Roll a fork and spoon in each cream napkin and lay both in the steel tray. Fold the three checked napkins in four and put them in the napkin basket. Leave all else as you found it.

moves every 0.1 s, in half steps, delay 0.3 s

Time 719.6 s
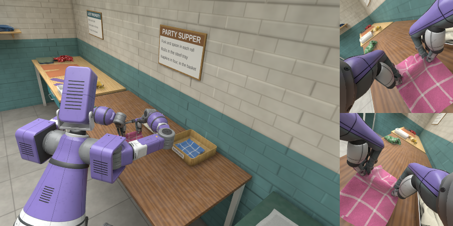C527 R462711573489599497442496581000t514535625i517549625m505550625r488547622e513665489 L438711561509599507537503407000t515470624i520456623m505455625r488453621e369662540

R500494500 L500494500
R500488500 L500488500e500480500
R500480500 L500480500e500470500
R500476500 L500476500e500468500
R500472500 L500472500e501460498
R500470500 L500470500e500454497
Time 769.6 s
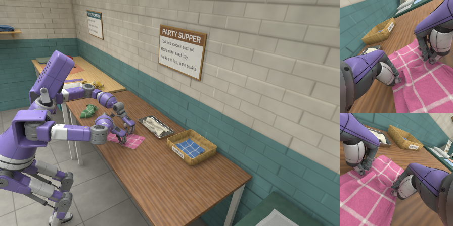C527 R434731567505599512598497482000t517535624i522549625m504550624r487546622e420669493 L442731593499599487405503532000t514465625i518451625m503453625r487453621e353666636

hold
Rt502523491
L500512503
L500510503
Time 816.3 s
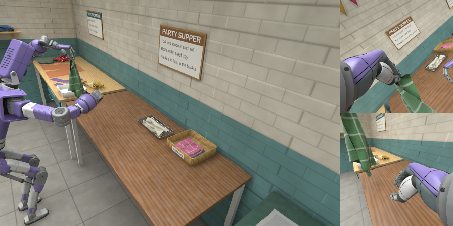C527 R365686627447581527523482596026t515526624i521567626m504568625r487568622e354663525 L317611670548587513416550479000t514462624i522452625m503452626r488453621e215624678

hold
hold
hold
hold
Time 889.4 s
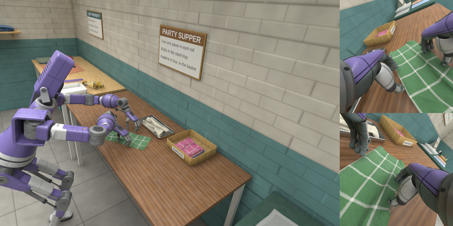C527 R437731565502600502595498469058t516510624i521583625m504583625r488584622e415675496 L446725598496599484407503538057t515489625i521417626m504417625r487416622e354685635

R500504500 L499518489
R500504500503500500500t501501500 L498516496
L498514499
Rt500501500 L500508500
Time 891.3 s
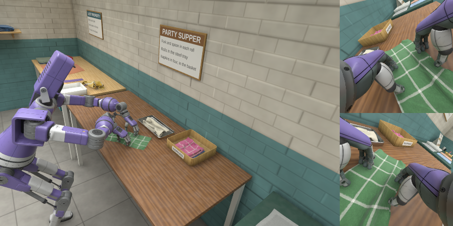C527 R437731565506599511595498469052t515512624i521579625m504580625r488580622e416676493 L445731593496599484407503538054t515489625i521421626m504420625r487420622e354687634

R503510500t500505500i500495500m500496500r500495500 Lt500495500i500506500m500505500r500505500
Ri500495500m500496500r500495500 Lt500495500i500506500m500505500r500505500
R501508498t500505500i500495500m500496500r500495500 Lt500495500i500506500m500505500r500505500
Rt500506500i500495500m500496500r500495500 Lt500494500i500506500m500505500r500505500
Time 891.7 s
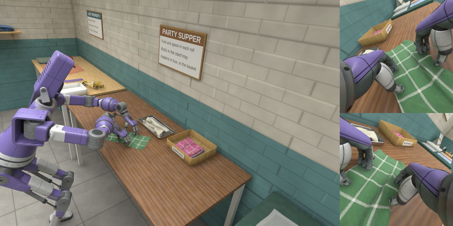C527 R437731565505599511595498469045t515514624i521572625m504575625r488574622e416676493 L445731593496599484407503538046t515488625i521428626m504425625r487426622e354687634

Ri500495500m500496500r500495500 Lt500494500i500506500m500505500r500505500
Rt500506500i500495500m500496500r500495500 Lt500494500i500506500m500505500r500505500
Rt500506500i500495500m500496500r500495500 Lt500493500i500506500m500505500r500505500
R503510500t500506500i500495500m500496501r500495500 Lt500493500i500506500m500505500r500505500
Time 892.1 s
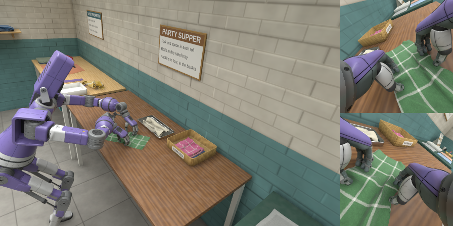C527 R437731565505599511595499469037t515516624i521566625m504570625r488567622e416677493 L445731593496599484407503538036t515485625i521435626m504431625r487433622e354687634

Rt500507500i500495500m500496501r500495500 Lt500493499i500507499m500505500r500505500
R503508500i500495500m500495500r500495500 Lt500492499i500507499m500505500r500505500
Rt499507500i500495500m500495500r500494500 Li500506500m500505500r500505500
Rt499507500i500494500m500495500r500494500 Lt499495500i500504500m500504500r500505500
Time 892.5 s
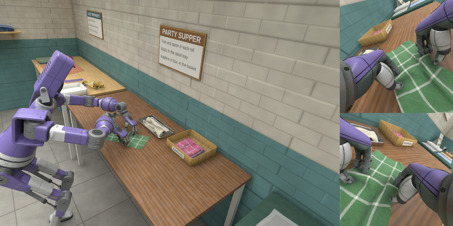C527 R437731565505599511595498469028t516520625i521560626m504565625r488561622e416677493 L445731593496599484407503538024t516479625i521443626m504437625r487439622e354687634

Rt499508500i500494500m500495500r500494500 Lt499495500i500505499m500504500r500505500
Rt500508499i500494499m500495500r500494500 L499510502t499495501i500505499m500504501r500505500
Rt500508499i500494498m500495500r500494500 Lt499494500m500504500r500506500
Rt500507500i500495499m500495500r500495499 Lt500493500m500504501r500506500
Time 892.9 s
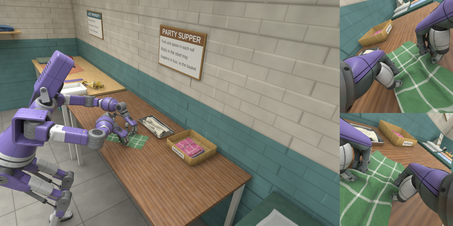C527 R438731565505599511595498469015t515526625i521553626m504559625r488554622e416676493 L445731593497599484407503538012t516473624i521450625m504443625r487446622e354687634

R500508500t500506500m500495500 Lt500492500m500505500
R500510500t500502499m500495500 Lt500492500m500505500
Rm500495500 Lt500495499m500505500
Rm500495500 L499512502502500501500t500491498m500502499
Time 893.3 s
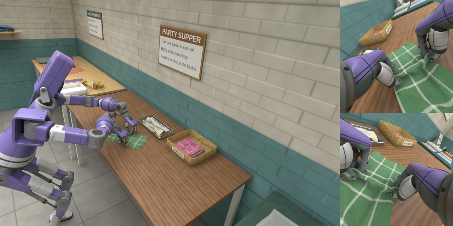C527 R438731565506599511595498469005t515531625i522549625m504553625r488547621e416676493 L445731593497599484407503538003t515468625i521452625m504448625r487452622e354687634

R500508500t500512498i499497499m500500499 Lt501483495i499507497m500504498
Rt501520495i498493497m500499498 Lt502475491i498512495m500505497
Rt502526491i498488495m500497497 L499510502t502473490i498513494m501506497
hold
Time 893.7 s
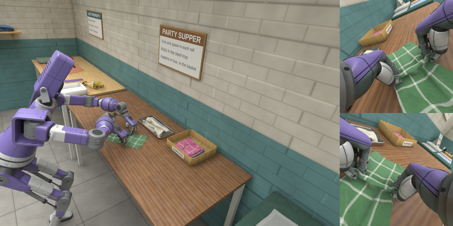C527 R438731565506599511595498469002t515531624i521548625m504548625r488547621e416677493 L445731593497599485407503538001t516467625i521451625m504450625r487453622e354687634

R501510498
hold
Rm501494497
hold
R501508498t503524491i499487494
hold
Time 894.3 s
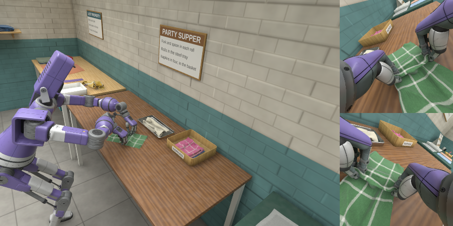C527 R438731565506599511595498469001t515534624i520549625m504550625r488547621e416677493 L445731593497599485407503538000t516465625i521451625m505450625r487453622e354687634

hold
R501510498
hold
hold
R501508498
hold
hold
R501510498
hold
hold
R501508498
hold
hold
R501510498
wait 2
R501502498 L500504500
R501496498 L498498499
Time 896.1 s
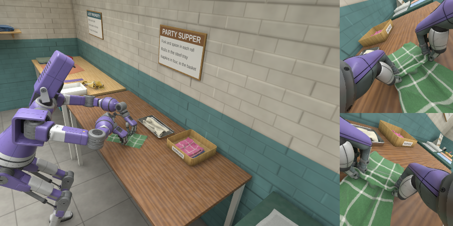C527 R438731565506599511595498469000t514535624i517550625m504550625r488547621e415677493 L445731593497599485407503538000t516465625i521451625m505450625r487453622e354687634

R500484500 L500486500
R500474500 L500474500
R500468500 L500466500
R500466500 L500466500
R500464500 L500464500
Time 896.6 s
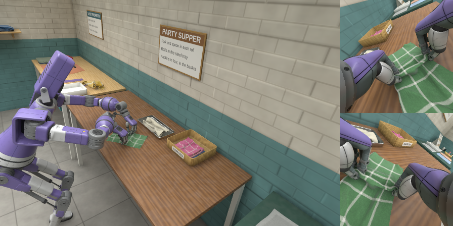C527 R438728565506599511595498469000t514535624i517550625m504550625r488547621e416675493 L445728593497599485407503538000t516465625i521450625m505450625r487453622e354685634

R500466500 L500466500
R500468500e503478503 L500468500
R500472500 L500472500
R500478500 L500480500
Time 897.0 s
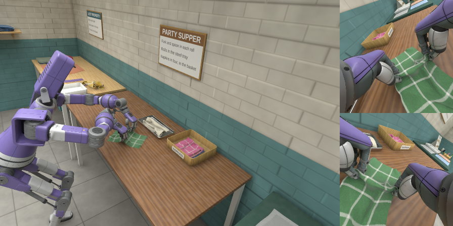C527 R438721565506599511595498469000t514535624i517550625m504550625r488547621e416672492 L445721593497599485407503538000t516465625i521450625m505450625r487453622e355683635

R500486500 L500486500
hold
R500498500
L500500500
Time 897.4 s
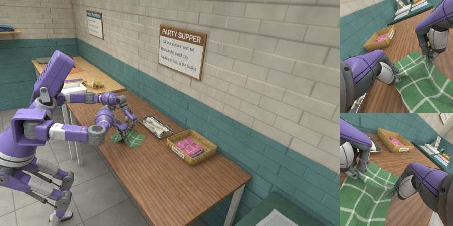C527 R438716565506599511595498469000t514535624i517550625m504550625r488547621e417669492 L445716593496599485407503538000t516465625i521450625m505450625r487453622e355681635

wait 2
R500494500 L500494500
R500486500 L500486500
R500476500 L500476500500498500500
R501472498 L499472502
R501466498e503466500 L499466502
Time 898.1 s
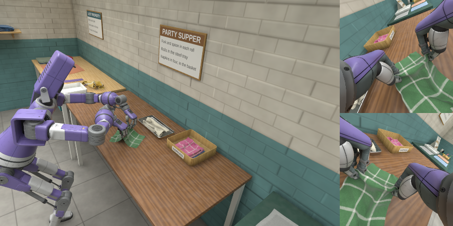C527 R438715565506599511595498469000t514535624i517550625m504550625r488547621e417669492 L445715593496599485407502538000t516465625i521450625m505450625r487453622e356680635

R500464497500498500500e504452495 L499464502
R498462499e503446497 L502462501
R498466499e500450500 L500466500500498500500
R501468498 L502466501
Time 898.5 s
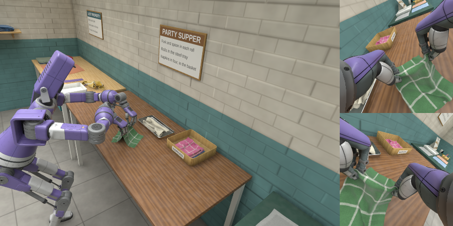C527 R438709565506599511595498469000t514535624i517550625m504550625r488547621e418662492 L444709593497599485407502537000t516465625i521450625m505450625r487453622e356677636

R501472498 L499472502
R501478498e499482502 L499480502
R500484500e498476499 L500484500
R500492500500498500500
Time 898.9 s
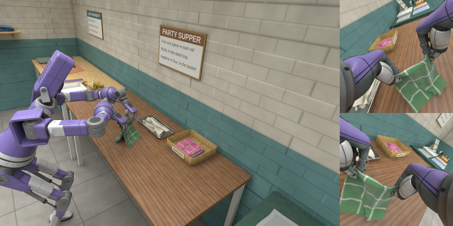C527 R438702564506599511595498470000t514535624i517550625m504550625r488547621e417655492 L444702593497599485407503536000t516465625i521450625m505450625r487453622e357674636

L500498500
hold
hold
hold
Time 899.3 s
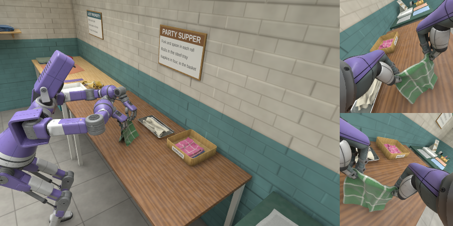C527 R438699564506599511595498470000t514535624i517550625m504550625r488547621e417652491 L444699593497599485407503536000t516465625i521450625m505450625r487453622e357673636

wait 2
R500488500 L500490500500498500500
R500476500500498500500 L499476502500496500500
R501464498500494500500 L496464499500494500500
R500462497500492500500 L493460499500492500500
R498460493498490499500 L488460496500490500500e496476507
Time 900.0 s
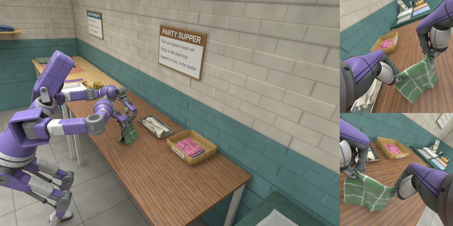C527 R438697564506599511596498470000t514535624i517550625m504550625r488547621e417651491 L444698593497599485406503535000t516465625i521450625m505450625r487453622e357672636

R498464490500486497500 L484464495498486499500e491478511
R495468483500480497500 L475468487500480497500
R491472480500478497500 L467472481501478496500
R487480474500476497500 L462480477500478497500
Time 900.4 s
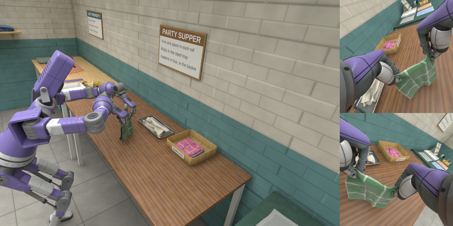C527 R438690563506599511597497477000t514535624i517550625m504550625r488547621e417647488 L442690593498599484404503529000t516465625i521450625m505450625r487453622e356668638

R487486474500476497500 L461486476500476497500
R487492474500476497500 L460492473500476497500
R486496473500476497500e494496454 L459496471500476497500
R483498473500478497500 L459498471500478497500
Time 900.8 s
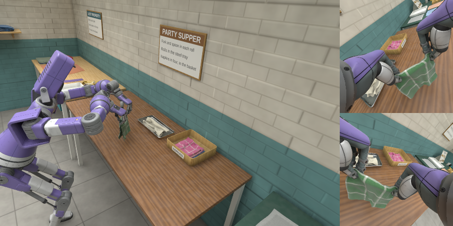C527 R436684559506599512600495493000t514535624i517550625m504550624r488547621e417645479 L436684589503599484401505513000t516465625i521450625m505450625r487453622e353666641

R485498475501478498500 L460498473500478497500
R485498475501478498500 L462498471501478498500
R485500477501482498500 L467498473500482500500e509488495
R488500483500486497500 L474500478500486500500
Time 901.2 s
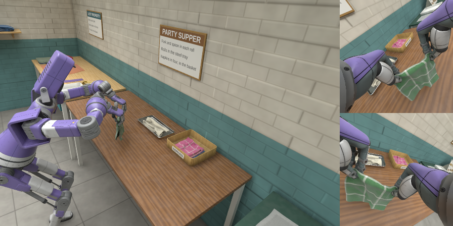C527 R432683554507599513599492510000t514535624i517550625m504550624r488547621e415645469 L427683583509599485400508496000t516465625i521450625m505450625r487453622e351666642

R493500489498490499500 L482500488500490500500
R497500495500494500500 L491500492
hold
hold
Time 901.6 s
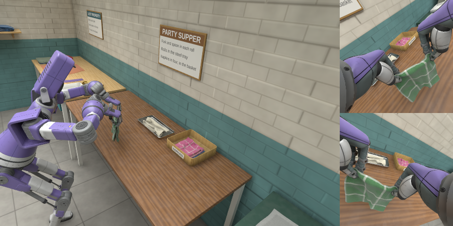C527 R430683550507599514597490522000t514535624i517551625m504550624r488547621e414646462 L421683578512598487402509484000t516465625i521450625m505450625r487453622e353664641

hold
hold
hold
B501498501
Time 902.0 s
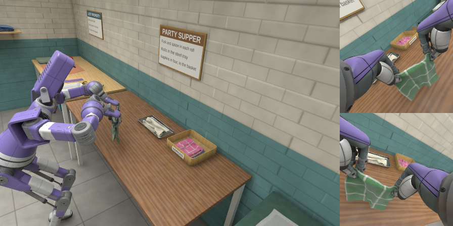C527 R429683549506599514597491523000t514535624i517551625m504550624r488547621e414647461 L420683578512598487402509483000t516465625i521450625m505450625r487453622e353664640

B503495502
B505492504
R501500498 L501502498 B506489505
B508486506
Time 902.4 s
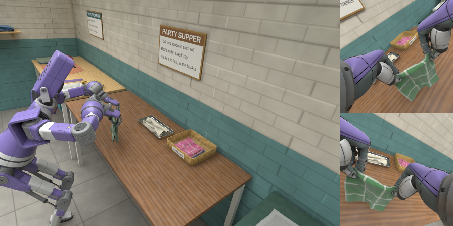C527 R430683549506599514597491524000t514535624i517551625m504550624r488547621e415647461 L420683578512598487402509483000t516465625i521450625m505450625r487453622e353664640

B510483507
B512481508
B513478509
B514476510
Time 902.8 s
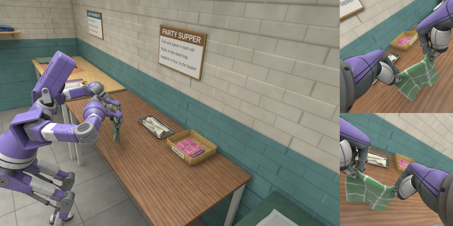C527 R433683547506599514596491525000t514535624i517551625m504550624r488547621e421647459 L424683575512598487402509481000t516465625i521450625m505450625r487453622e356664636

B515473512
B517471513
B519468514
B520467514
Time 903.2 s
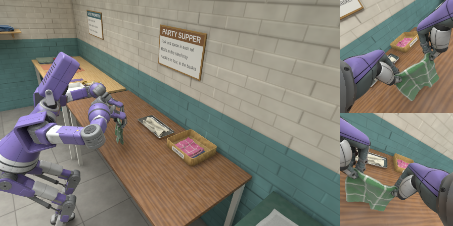C527 R441683543505599515596491528000t514535624i517551625m504550624r488547621e431647455 L431683571512598487403509478000t516465625i521450625m505450625r487453622e361664630

B520466515
B521465515
B522463516
B523461517
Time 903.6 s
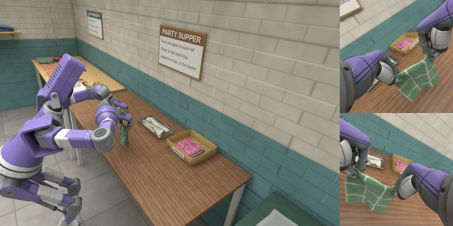C527 R452683539505599515594491532000t514535624i517551625m504550624r488547621e446647450 L440683566513598488404509474000t516465625i521450625m505450625r487453622e369664622

B523461517
B524461517
B524460517
B524459518
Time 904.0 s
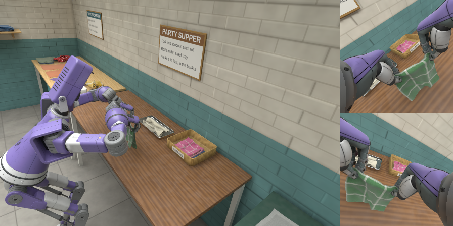C527 R465683534504599515593491536000t514535624i517551625m504550624r488547621e463647444 L452683561513598489405509470000t516465625i521450625m505450625r487453622e378664613

B525458518
B525459518
B524460518
B524460518
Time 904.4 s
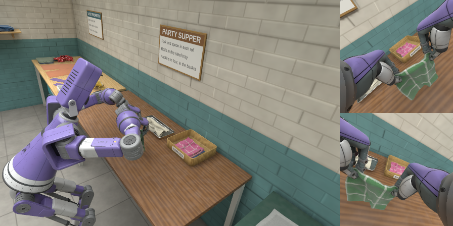C527 R479683529503599515591491541000t514535624i517551625m504550624r488547621e482647440 L465683555514598489407509465000t516464625i521450625m505450625r487453622e389664604

B523461517
B523461516
B522463516
B522464516
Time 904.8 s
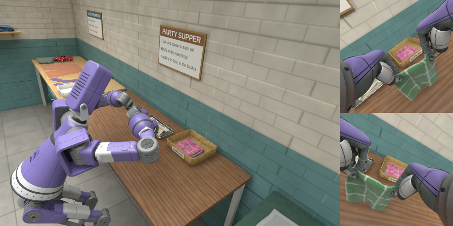C527 R493683525503599515589491545000t514535624i517551625m504550624r488547621e501647436 L478683551514598490409509460000t516464625i521450625m505450625r487453622e399664595

B520466515
B519468514
B518470513
B517471512
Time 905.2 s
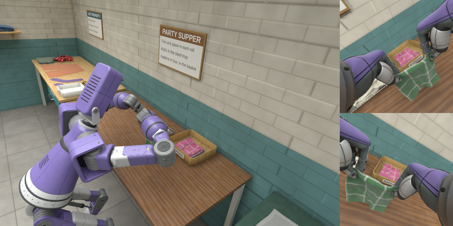C527 R507683522502599516586491549000t514535624i517551625m504550624r488547621e518647434 L490683547515598491411509456000t516464625i521450625m505450625r487453622e409664588

B515474511
B514476510
B512479509
B511482508
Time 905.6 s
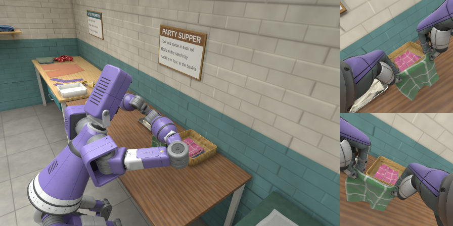C527 R518683520501599516585491553000t515535624i517551625m504550624r488547621e532647432 L500683544515598491412509453000t516464625i521450625m505450625r487453622e417664582

B509484507
B508487506
B506490504
B504493503
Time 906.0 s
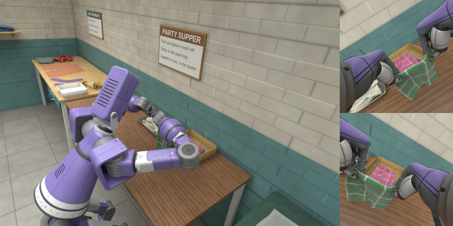C527 R525683519501599516583491555000t515535624i517551625m504550624r488547621e541647432 L507683543515598492414509450000t516464625i521450625m505450625r487453622e423664579

hold
hold
hold
hold
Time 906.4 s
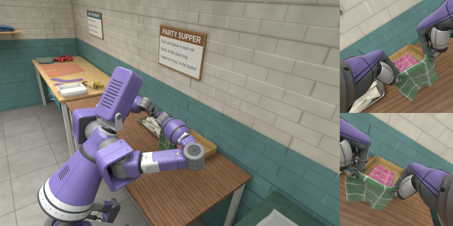C527 R529683519501599516582491556000t515535624i517551625m504550624r488547621e545647431 L510683542515599492414509449000t516464625i521450625m505450625r487453622e425664578

hold
hold
hold
hold
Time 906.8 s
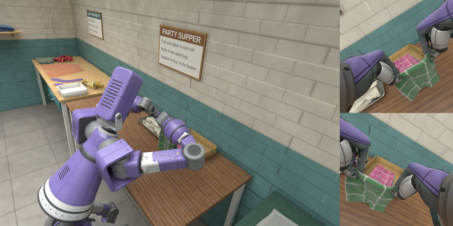C527 R528683519501599516582491556000t515535624i517551625m504550624r488547621e545647431 L510683542515598492414509449000t516464625i521450625m505450625r487453622e425664578

hold
hold
hold
hold
